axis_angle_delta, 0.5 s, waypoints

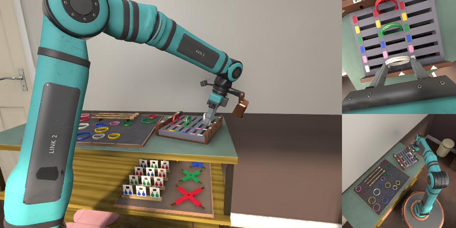R 423 -566 69, 19 26 -95, 81 -58 0, 61. Camera -341 -292 314, 95 -13 -27, -14 -99 -3

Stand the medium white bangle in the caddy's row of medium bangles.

position: 0.3 0.3 -0.8; rotation: -0.65 0.58 0.49 0.6; gripper: 5.9
